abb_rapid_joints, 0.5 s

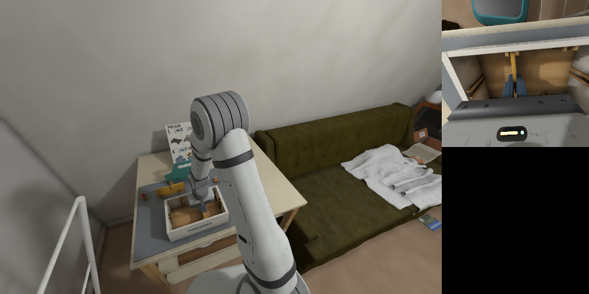R joints -21 31 129 0 20 12, 434 146 71, 0 0 -100, -16 99 0, 5. Torso joints 499. Base. Camera 9 135 782, 77 -14 -62, -18 -98 0
MoveAbsJ [-21.3,31.5,128.9,0.1,19.7,12.0], vmax, fine, tool0;
g_MoveTo 5.0;
Set_torso [498.6];
Set_base [0.0,0.0,0.0];

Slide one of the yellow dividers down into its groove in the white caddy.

MoveAbsJ [-21.4,32.1,128.9,0.1,19.0,12.1], vmax, fine, tool0;
g_MoveTo 0.0;
